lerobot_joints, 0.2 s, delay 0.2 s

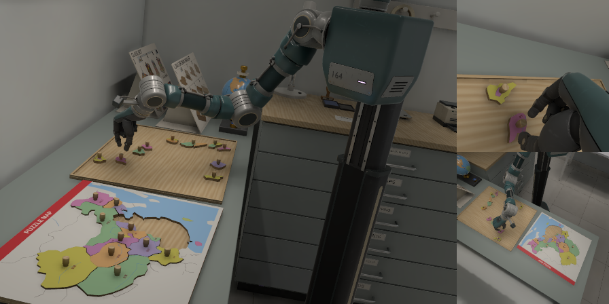R joints 4 33 10 93 -5 -92 72, 441 -508 71, 0 -1 -100, 11 -99 1, 11, tips 15 28 124, 15 65 125, 6 43 74, -10 40 66, -22 39 60. Torso joints 778. Base. Camera 1080 677 564, -63 -70 -33, -76 63 14
{"j1.pos": 4.4, "j2.pos": 32.6, "j3.pos": 10.2, "j4.pos": 93.0, "j5.pos": -4.8, "j6.pos": -91.9, "j7.pos": 71.7, "grip.pos": 11, "thumb_x.pos": 14.9, "thumb_y.pos": 28.4, "thumb_z.pos": 124.2, "index_x.pos": 15.0, "index_y.pos": 65.2, "index_z.pos": 125.1, "middle_x.pos": 6.4, "middle_y.pos": 43.2, "middle_z.pos": 74.3, "ring_x.pos": -10.2, "ring_y.pos": 40.1, "ring_z.pos": 66.0, "little_x.pos": -21.6, "little_y.pos": 39.2, "little_z.pos": 59.6, "t1.pos": 777.5, "forward.pos": 0.0, "left.pos": 0.0, "turn_left.pos": 0.0}

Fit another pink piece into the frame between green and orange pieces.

{"j1.pos": 5.3, "j2.pos": 32.3, "j3.pos": 10.8, "j4.pos": 90.0, "j5.pos": -6.1, "j6.pos": -91.8, "j7.pos": 73.4, "grip.pos": 11, "thumb_x.pos": 14.9, "thumb_y.pos": 28.2, "thumb_z.pos": 124.2, "index_x.pos": 14.9, "index_y.pos": 65.0, "index_z.pos": 125.0, "middle_x.pos": 6.4, "middle_y.pos": 43.2, "middle_z.pos": 74.3, "ring_x.pos": -10.3, "ring_y.pos": 40.4, "ring_z.pos": 65.4, "little_x.pos": -21.1, "little_y.pos": 39.3, "little_z.pos": 59.3, "t1.pos": 777.5, "forward.pos": 0.1, "left.pos": 0.1, "turn_left.pos": 0.0}
